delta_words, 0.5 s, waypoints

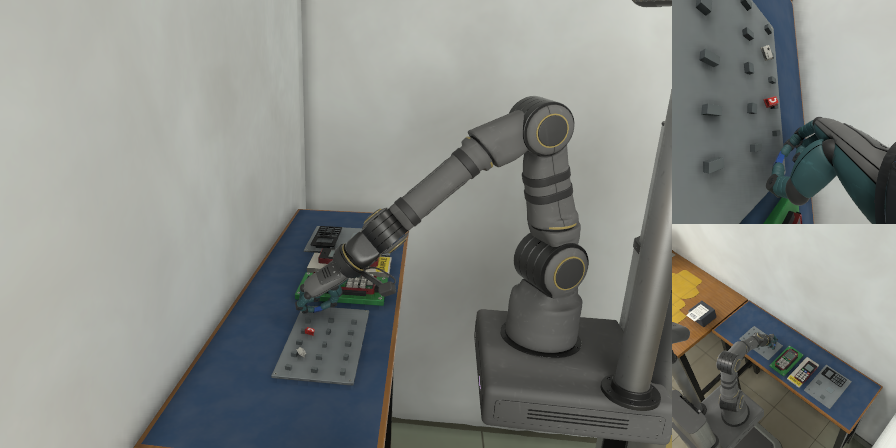R -41 525 954, -14 88 44, -95 1 -32, 5, tips 15 26 90, 16 49 92, 5 37 58. Base. Camera 538, 0 35 94, 100 0 0

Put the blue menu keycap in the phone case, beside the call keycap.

R left 2 down 5 away 1 tipaway 11 tipleft 4 close 4t500502499i500497499m500500500
